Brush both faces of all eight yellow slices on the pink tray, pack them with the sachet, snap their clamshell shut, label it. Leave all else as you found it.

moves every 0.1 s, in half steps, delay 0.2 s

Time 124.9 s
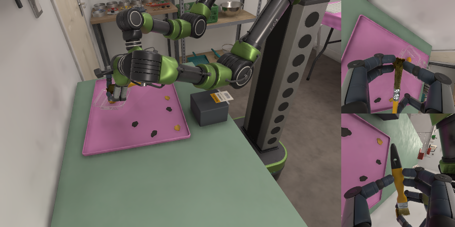C540 R476600413536550421536415462015t500484629i512516630m488516630e523583507 L446599399443578524464450579013t500516629i512487631m488485631e552594416

R522508517
R523510519
R526508522
R536508525
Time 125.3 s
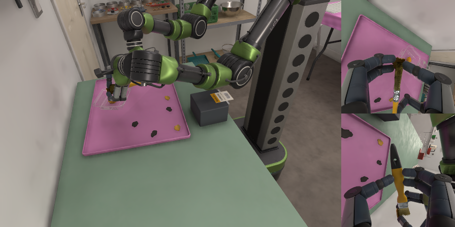C540 R478601415535550421536415462015t500484629i512516630m488516630e525587508 L446598400443578524465450579013t500516629i512487631m488485631e552594416

R544512529499498501500
R521532533495492512500
R489556533488484525500
R460576534484478535500
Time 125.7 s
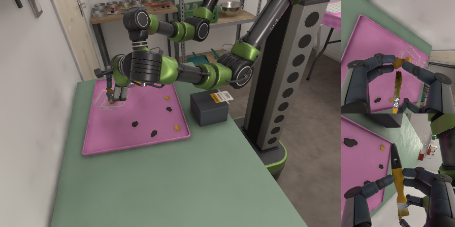C540 R483603418535551421537415462015t500484629i512516630m488516630e530592512 L446599399443578525464450579013t500516629i512487631m488485631e552594416

R446586535482474540500
R441590535482474540500
R441584532482476540500
R442550510487482529500
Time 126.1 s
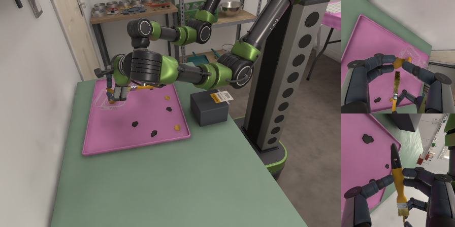C540 R478615423536550421555421475015t500484629i512516630m488516630e531596518 L446598400443578524464450579013t500516629i512487631m488485631e552594416

R447512487494490519500
R462484476
R479476478499500504500
R488480484
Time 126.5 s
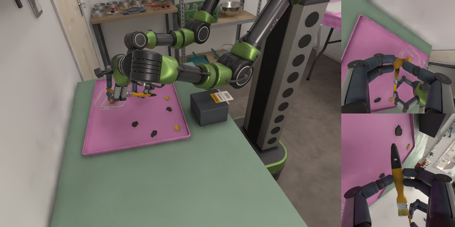C540 R468623424536550422568428486015t500484629i512516630m488516630e527594518 L446598400443578524464450579013t500516629i512487631m488485631e552594416

R488484489
R487486491
R484488491
R484490491
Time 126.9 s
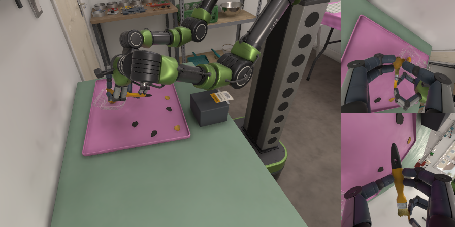C540 R466620421536551421569429486015t500484629i512516630m488516630e525591515 L446598399443578524464450579013t500516629i512487631m488485631e552594416

R487490491
R497494497
R506498505
R516504512
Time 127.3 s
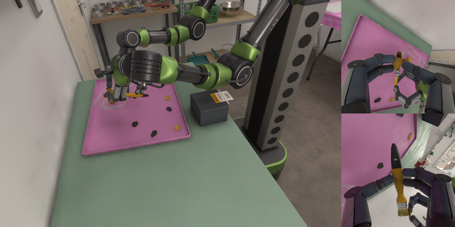C540 R463619419536550421569429486015t500484629i512516630m488516630e523589514 L446599399443578524464450579013t500516629i512487631m488485631e552594416

R519506515
R521506516
R519506515
R509502508
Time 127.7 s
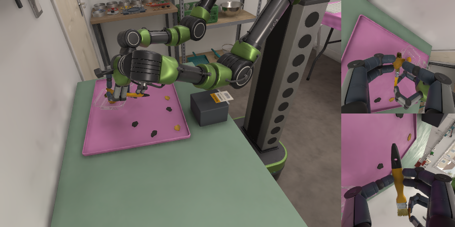C540 R465619420536551421569429486015t500484629i512516630m488516630e525591515 L446598400443578524465450579013t500516629i512487631m488485631e552594416

R497496500
R487492493
R484490491
R483490489
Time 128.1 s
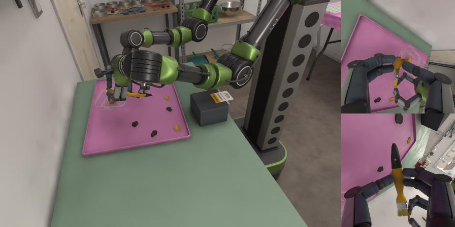C540 R466620421536551421569429486015t500484629i512516630m488516630e526591516 L446598400443578524464450579013t500516629i512487631m488485631e552594416

R487490491
R497494497
R509500508
R519504515
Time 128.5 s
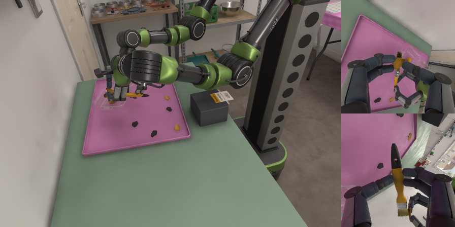C540 R463619419536550421569429486015t500484629i512516630m488516630e523589514 L446598399443578524464450579013t500516629i512487631m488485631e552594416

R522508517
R523508519
R525510520
R529518527
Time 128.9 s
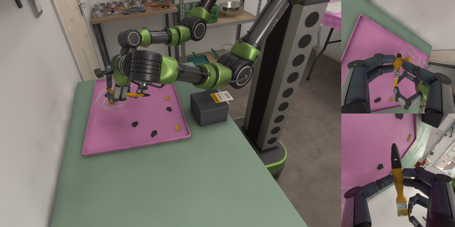C540 R465620421535551421569429486015t500484629i512516630m488516630e526592516 L446598400443578524465450579013t500516629i512487631m488485631e552594416

R531526534
R525522529
hold
hold
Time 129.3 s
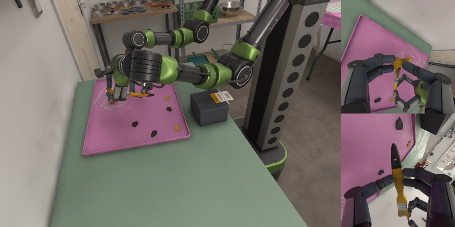C540 R470623425535551421569429486015t500484629i512516630m488516630e530597520 L446599399443578525464450579013t500516629i512487631m488485631e552594416

hold
hold
R497466533498514493500
R493432564497528486500 L500502508499498499500
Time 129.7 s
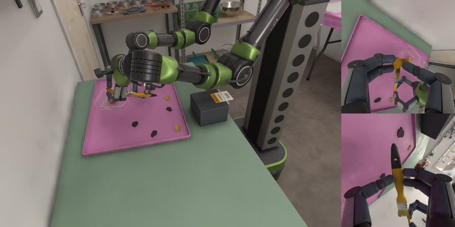C540 R471624426536551421569429486015t500484629i512516630m488516630e531597520 L446599399443578524464450579013t500516629i512487631m488485631e552594416

R488404590496540480500 L489518539494496486500
R487394600495544479500 L475538575489494471500
R487390602495544476500 L465552601484492458500
R487392602495544476500 L459560612482492454500
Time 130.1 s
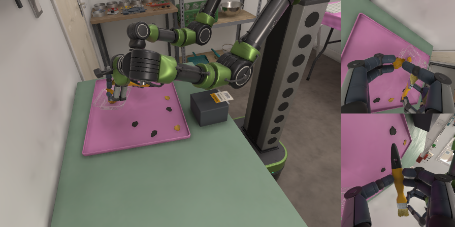C540 R469612437525547415560424475015t500484629i512516630m488516630e533601526 L444601404448582522460454579013t500516629i512487631m488485631e551594418

R487390602495544476500 L457562615481492453500
R488396595496542478500 L457564615481492453500
R493422570496532483500 L458564616481490453500
R496454540 L460564615481490453500
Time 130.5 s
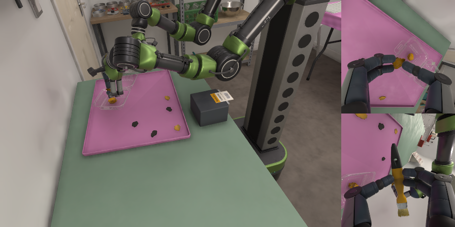C540 R466595452509542410542416465015t500484629i512516630m488516630e533603532 L437612421470595512447473581013t500516629i512487631m488485631e541590427

L462568606483492457500
R500492506 L467570592486494462500
L480568563490496475500
L493562534
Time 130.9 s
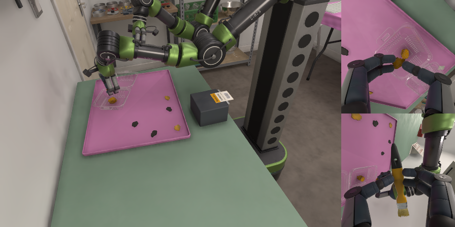C540 R465589457503541409535414462015t500484629i512516630m488516630e532603533 L431623438495600502440495580013t500516629i512487631m488485631e530580436

L502558513
L504552504
L501542501
L501532501
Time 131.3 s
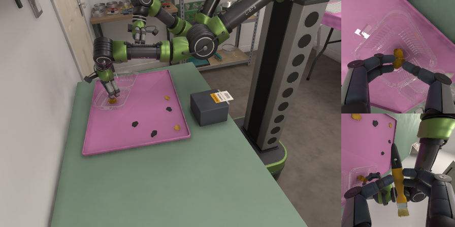C540 R465589457503541409535414462015t500484629i512516630m488516630e532603533 L430633442501600500439500579013t500516629i512487631m488485631e527577439

L501518501
hold
hold
hold
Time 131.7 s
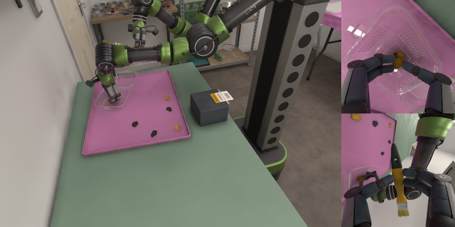C540 R465589457504541409535414463015t500484629i512516630m488516630e532603533 L430636442500600500439500579013t500516629i512487631m488486631e527576439

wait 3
R501498499
hold
hold
R500500500 Lt500497498i500502499m500502499
Lt500499500i500501500m500501500
Lt500502500i500499500m500498500
